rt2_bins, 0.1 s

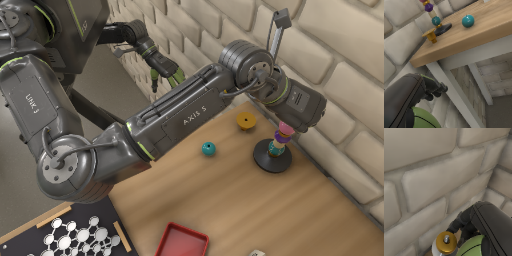R 620 -240 1111, 18 46 -87, 93 -38 0, 21, tips 15 21 124, 16 72 125, 6 43 71, -9 40 64, -21 39 57. L 289 -7 862, 16 -28 -95, -87 41 -27, 96, tips 15 12 123, 21 -106 124, 4 -106 125, -13 -107 122, -28 -104 102. Base. Camera 434 -613 1553, -6 56 -83, 99 11 1

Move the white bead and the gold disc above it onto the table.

0 128 128 140 128 128 128 238 128 128 128 128 128 128 128 128 127 128 128 127 128 128 128 128 128 128 128 128 128 0 128 128 128 128 128 128 128 128 128 128 128 128 128 128 128 128 128 128
